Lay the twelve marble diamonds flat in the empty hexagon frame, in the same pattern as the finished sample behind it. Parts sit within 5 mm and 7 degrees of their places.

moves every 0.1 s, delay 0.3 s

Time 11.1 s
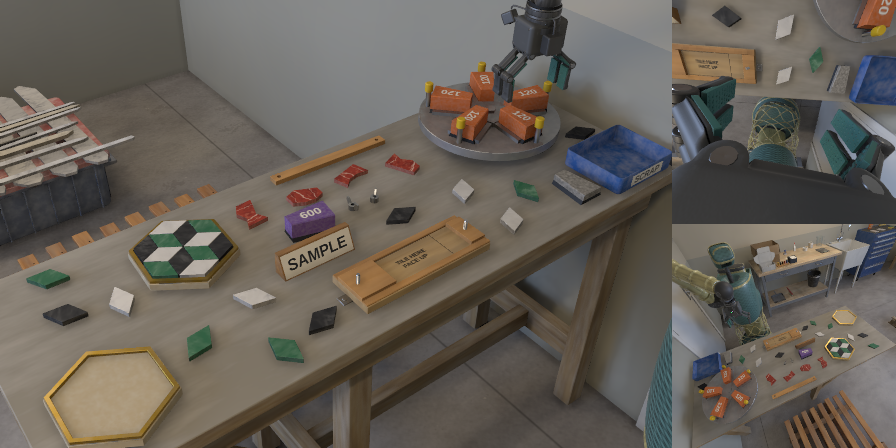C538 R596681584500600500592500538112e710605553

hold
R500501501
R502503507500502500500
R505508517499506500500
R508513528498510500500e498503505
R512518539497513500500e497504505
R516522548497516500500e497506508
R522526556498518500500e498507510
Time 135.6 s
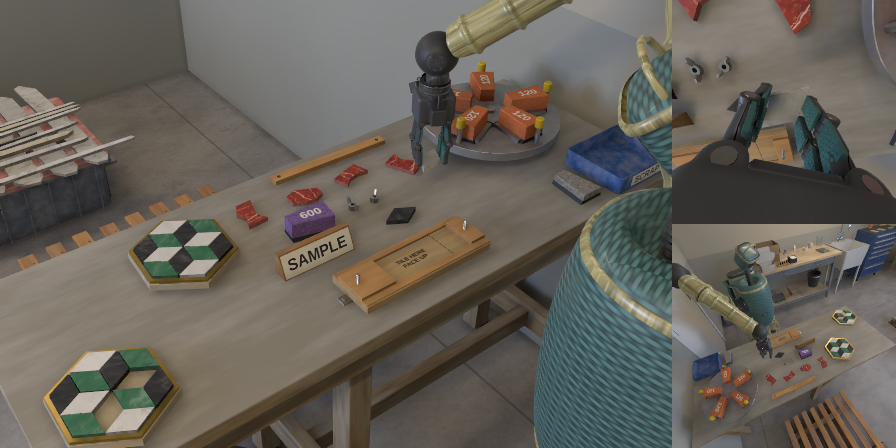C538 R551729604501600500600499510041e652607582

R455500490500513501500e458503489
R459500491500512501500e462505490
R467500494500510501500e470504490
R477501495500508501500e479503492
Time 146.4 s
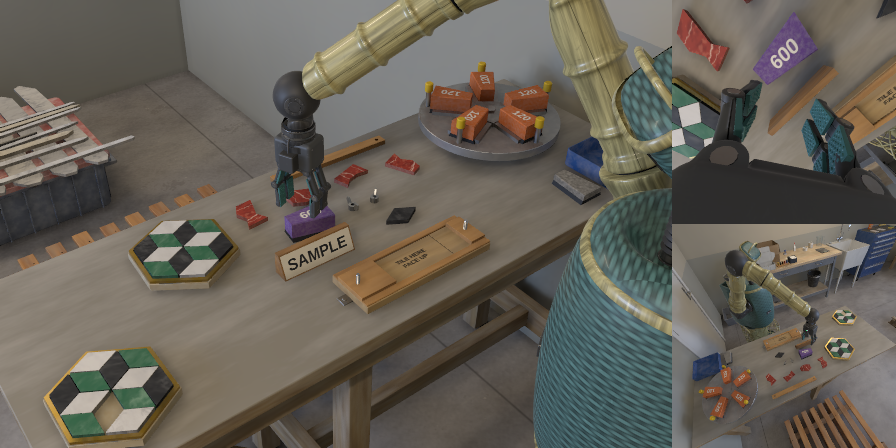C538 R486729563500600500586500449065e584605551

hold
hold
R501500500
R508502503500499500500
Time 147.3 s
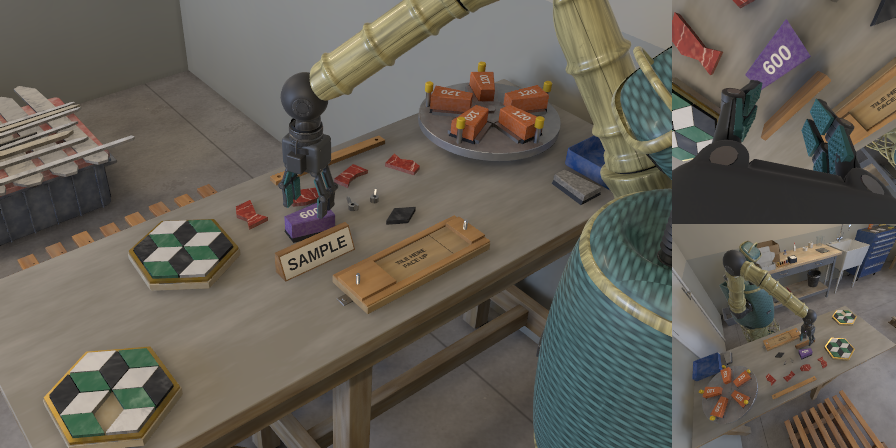C538 R490731565500600500587500451065e587604553

R545503521500495500500e536492516
R546501521500495499500e537493515
R546502520500496499500e537495514
R545504520501496499500e536496513
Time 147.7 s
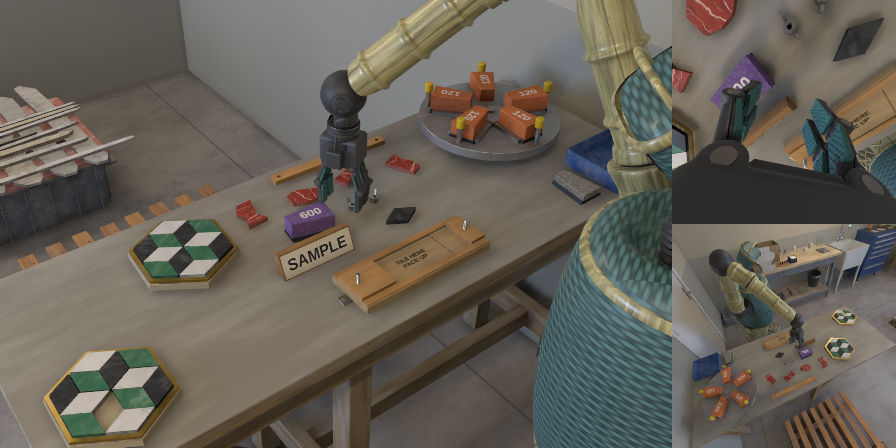C538 R509734573500600500591500458065e600601559

R541510519501496499500e529498513
R536515517500496500500
R524519512500496499500
R512518506501497499500
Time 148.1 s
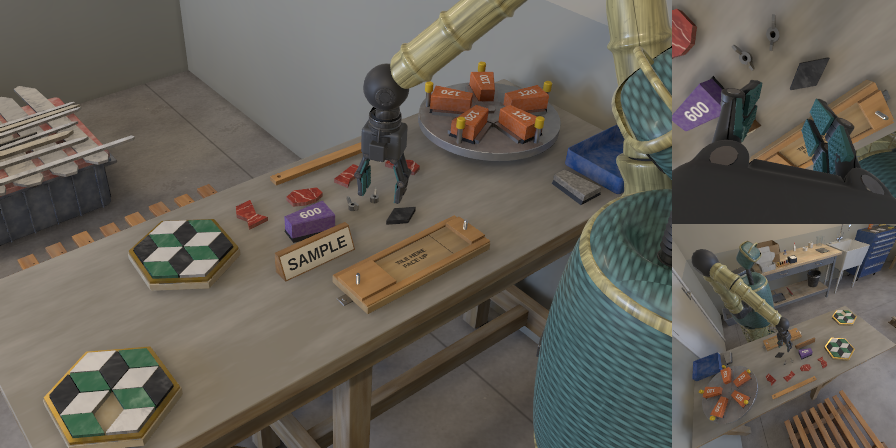C538 R529735582500600500593500464065e616599566

R503511501
R500503499
R501500500500500500500
R500500500
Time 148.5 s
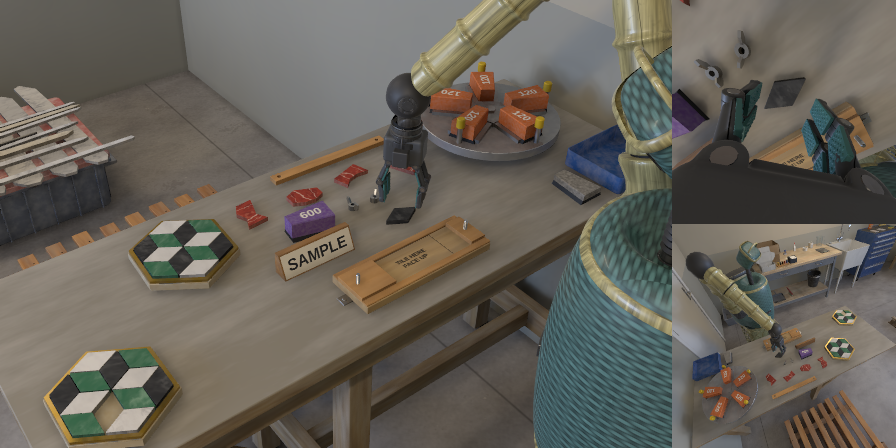C538 R538743586500600500595500469065e621600570

hold
hold
R500510502500506500489
R499520504500511500500
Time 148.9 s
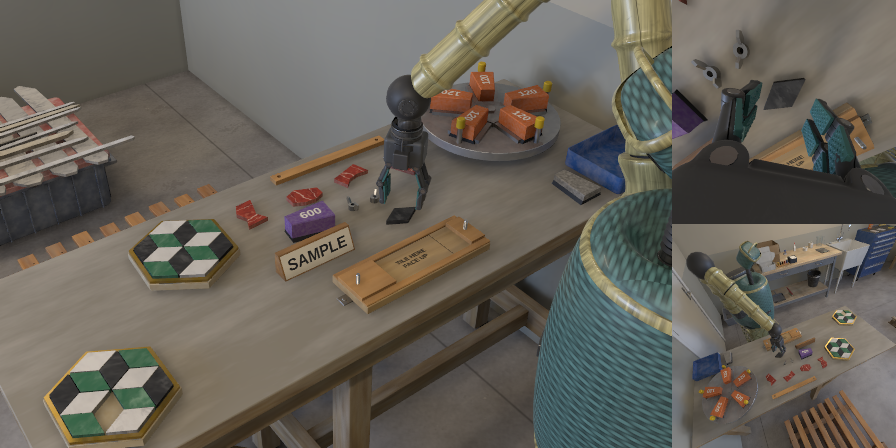C538 R538744586500600500595500469065e621600571

R498522503500508500500e480506502
R499518500e486506505
R501511499
R500506499
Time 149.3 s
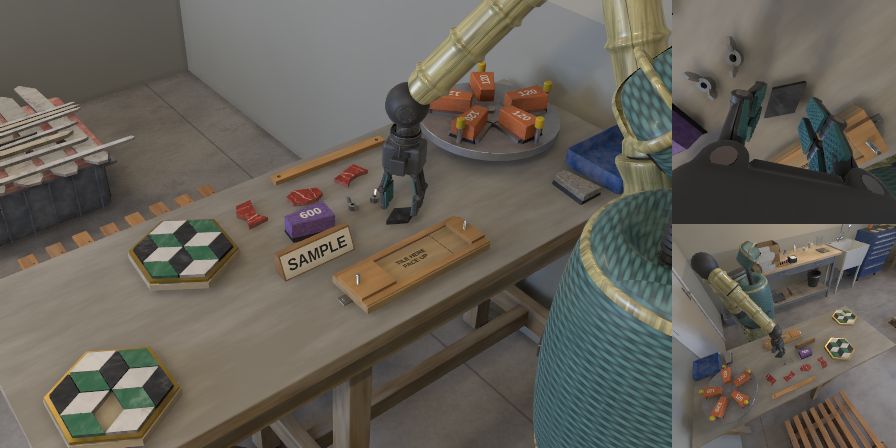C538 R538749587500600500592500460054e616601570

hold
hold
R501499500500500500483
hold
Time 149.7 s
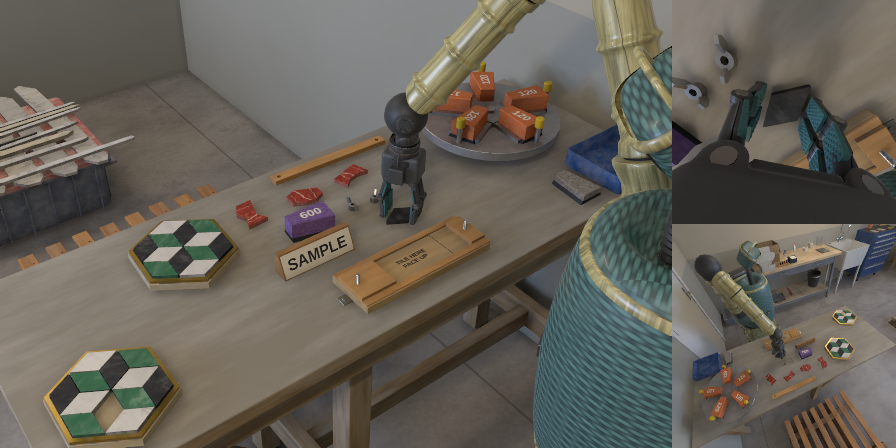C538 R538754587500600500591500459054e611602571

hold
hold
R500499500
R500492500
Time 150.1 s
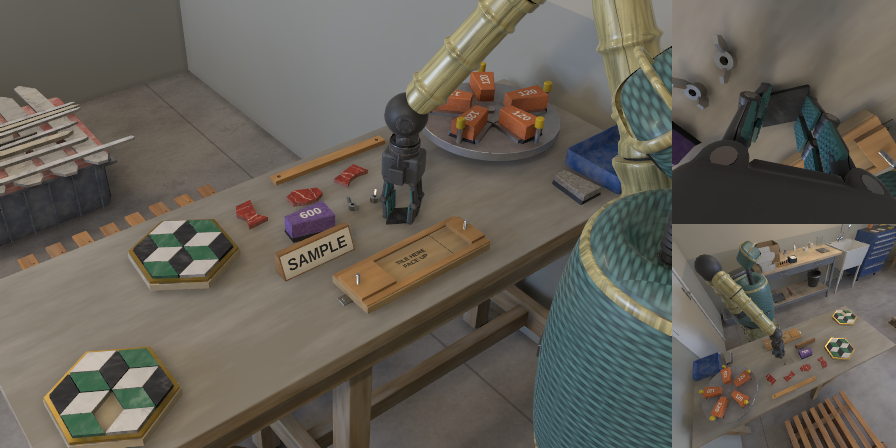C538 R538754587500600500591500459041e611602571

R500485500
R500488499
hold
hold
hold
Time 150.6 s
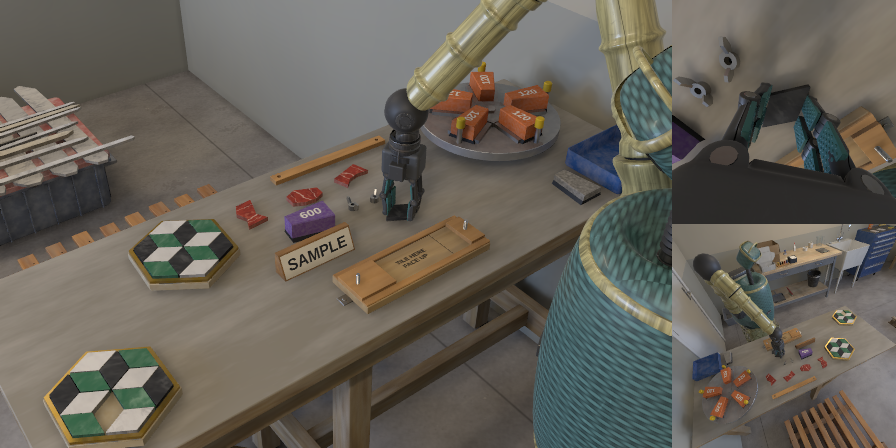C538 R538750587500600500591500459041e614601570

hold
hold
R500499500
hold
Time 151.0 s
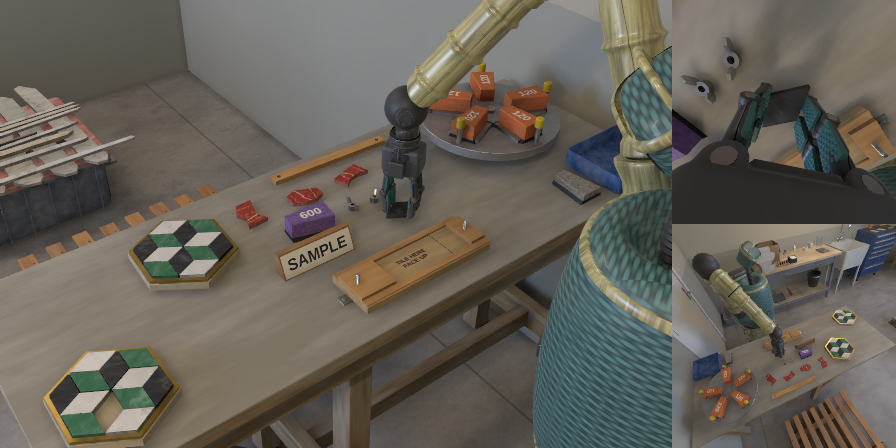C538 R538750587500600500591500459042e614601570

hold
R500499500
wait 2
R500491500500499500500
R498482499500498500500
R493472496500496500500e516495498
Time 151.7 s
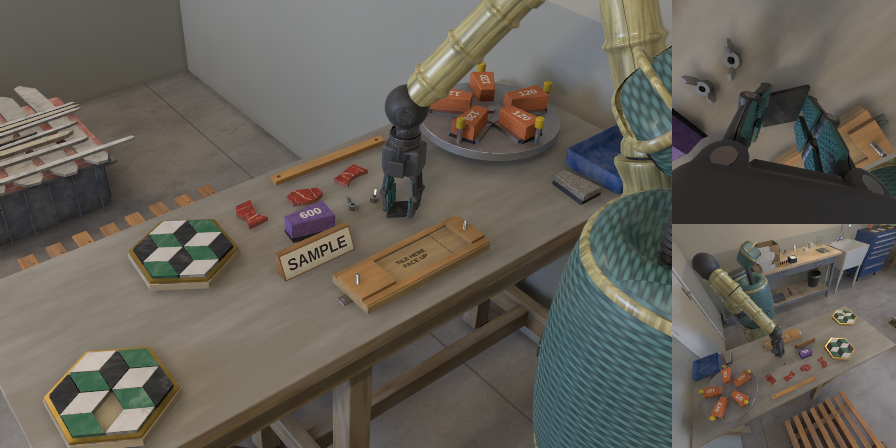C538 R538749587500600500591500459042e615601570

R486466492500495500500e515495497
R475467488500495500500e503497494
R466474483500495500500e489500493
R459482480500495500500e478502493
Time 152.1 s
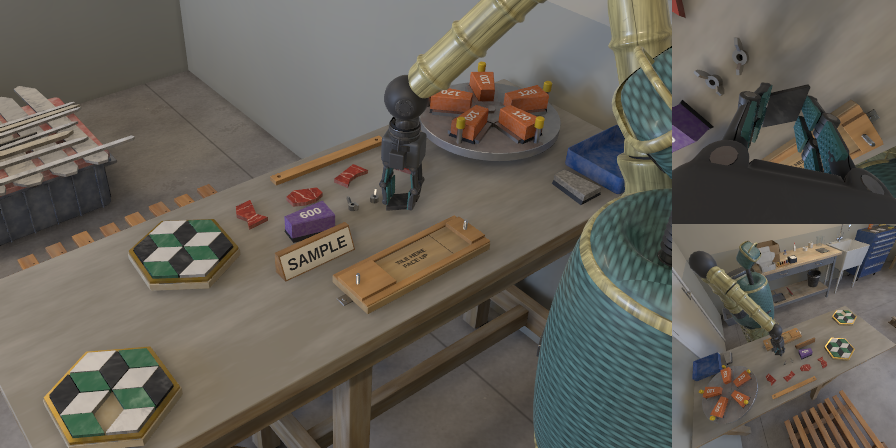C538 R537742587500600500593500462042e619599569

R457489479500495500500e471505494
R457495478500495500500e467507495
R456499478499495500500
R455500478499495501500
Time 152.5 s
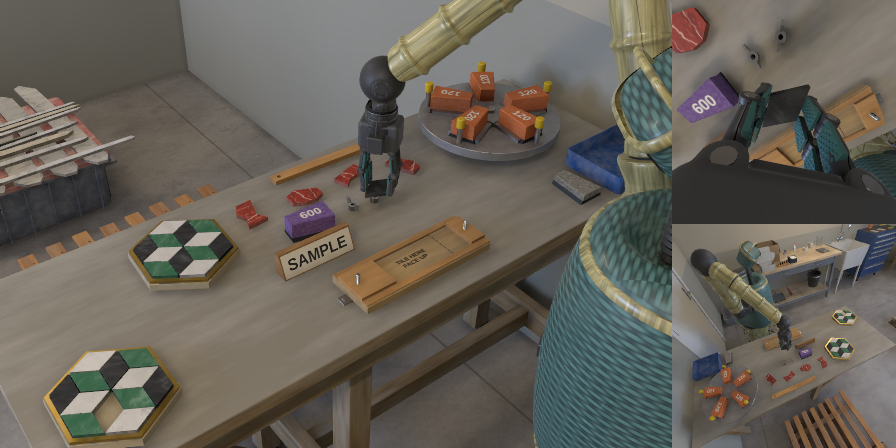C538 R523730580500600500595500469042e616599566

R456500478500496501500
R459500479500495501500e468511493
R462500481500495501500e472512496
R469500486500496501500
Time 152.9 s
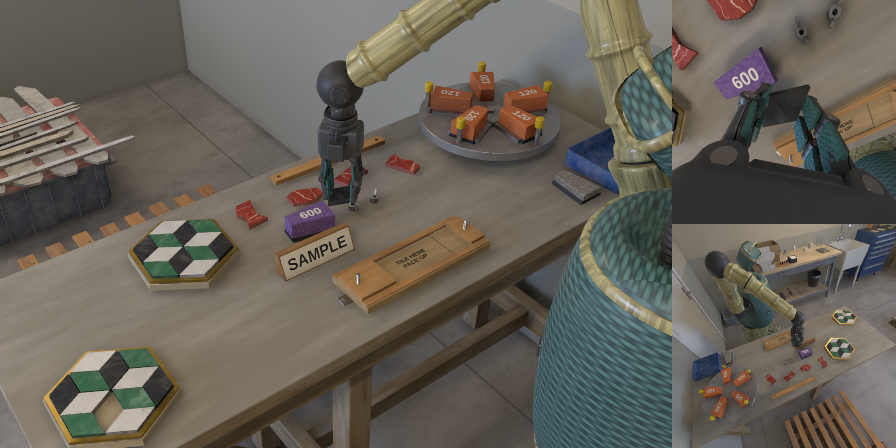C538 R503729571501600500597499477042e600602563

R479500489500497501500
R489499494
hold
hold
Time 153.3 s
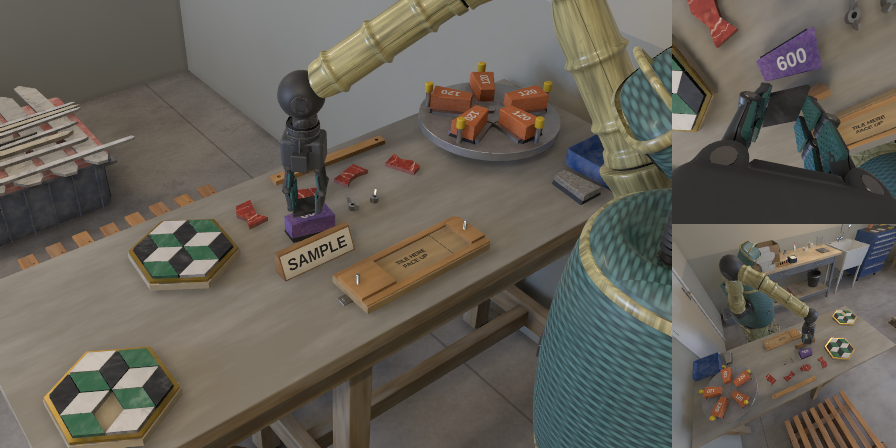C538 R486729563501600500599499483042e587607560

hold
hold
B501500508
B502500524
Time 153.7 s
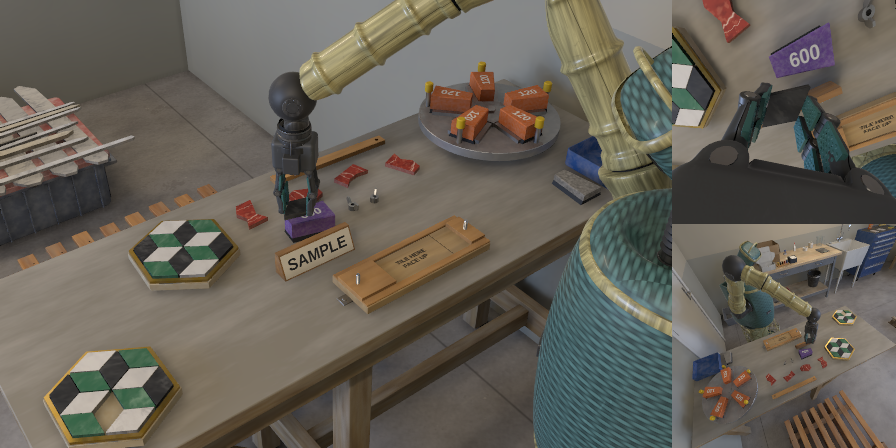C538 R484729562500600500599500485042e585608559

R499500498 B503500540
R498500497 B505500553
R499500498 B506500562
R499500499 B506500566
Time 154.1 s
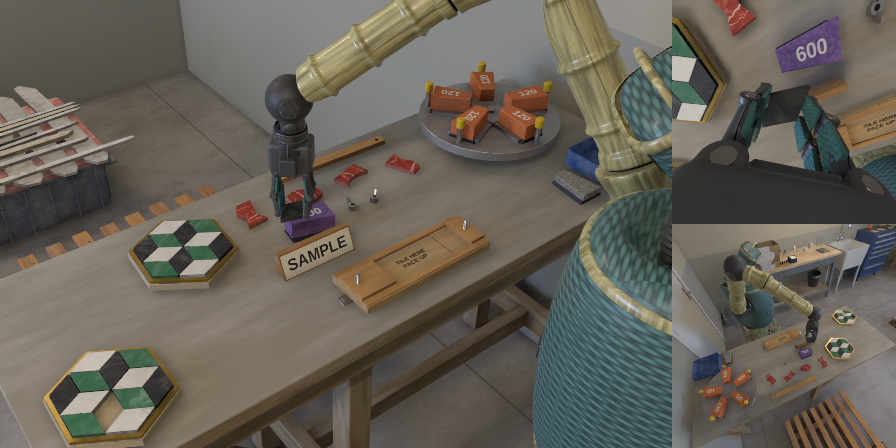C538 R480729558499600500599501488042e582607558

B505500566
B505500562
B505500553
B504500541
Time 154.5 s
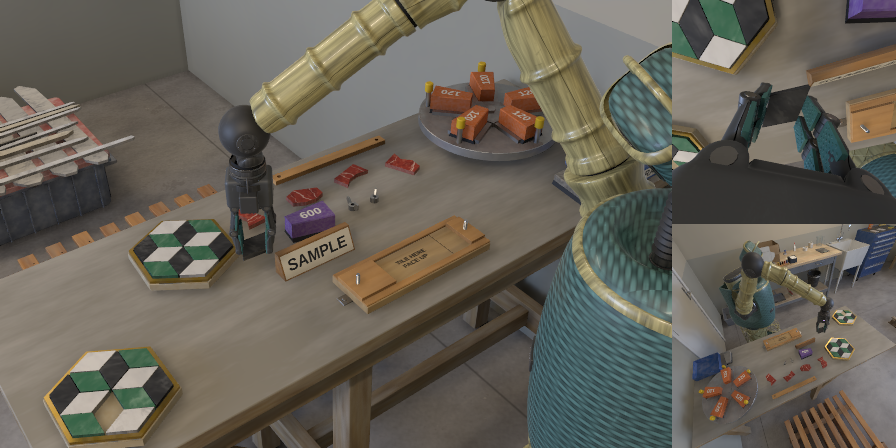C538 R462729529500600500600500506042e562608548

R501500501 B502500525
hold
R502499502499500500500
hold
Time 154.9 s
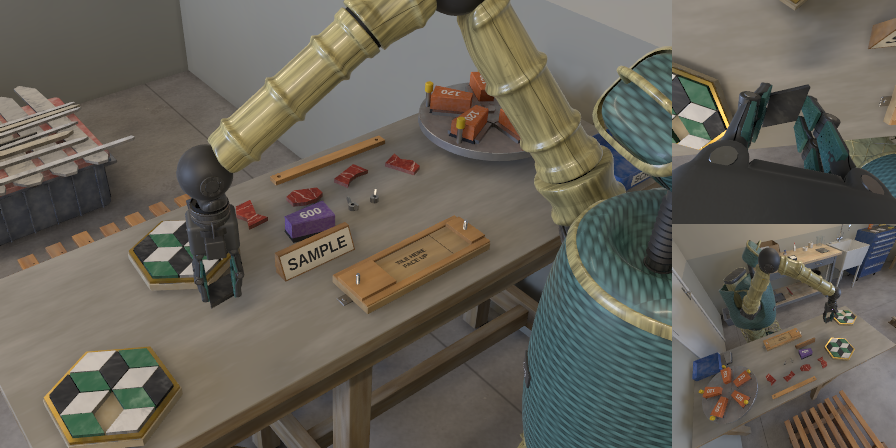C538 R450729501500600501598500522042e546607535

hold
hold
R500499500
hold
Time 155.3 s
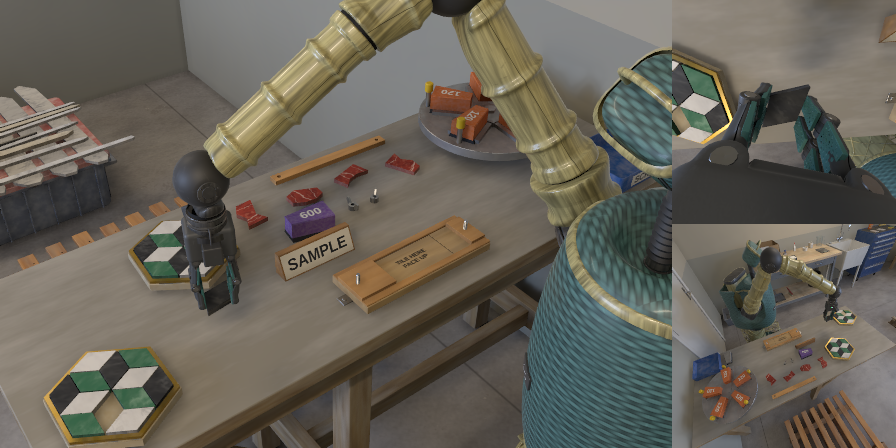C538 R450729498500600500597500523041e545608535

hold
hold
R494502493500498500500
R487504485500496500500
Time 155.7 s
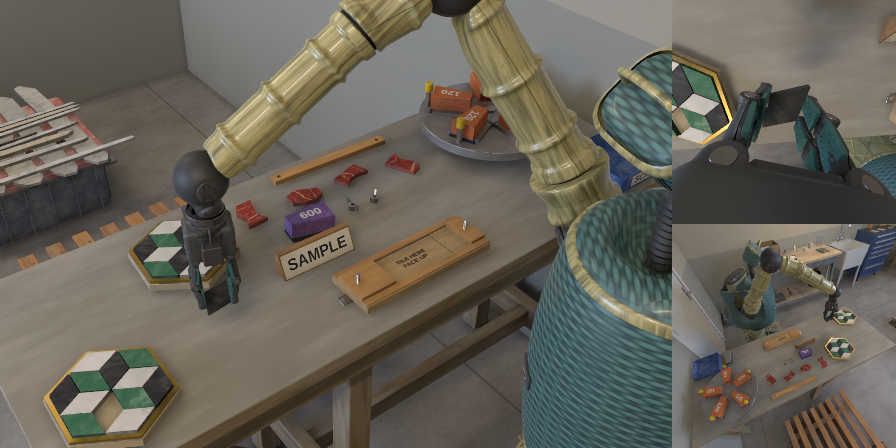C538 R450729499500600500597500523041e545608535

R479507476500494500500
R473508469500492500500
R469507464500492500500e471521481
R467506462500492501500e471522480
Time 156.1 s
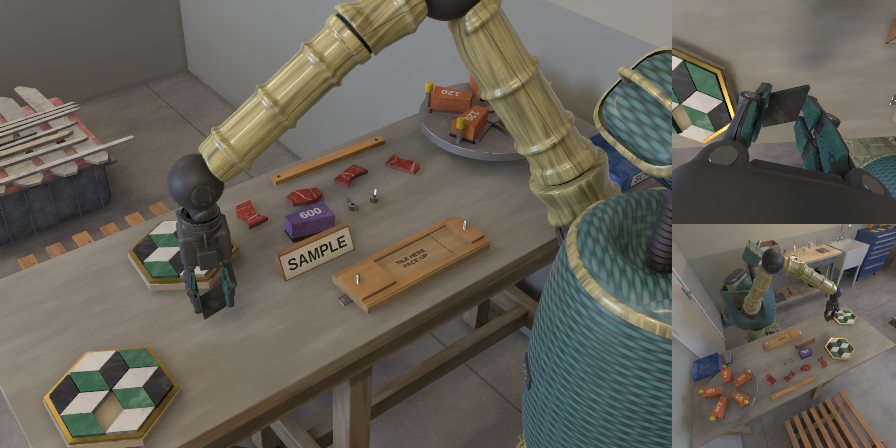C538 R447730496500600500596500526041e542609533

R467503462500492501500e472523478
R466501461499492501500
R466502460499492501500
R467504462500492501500
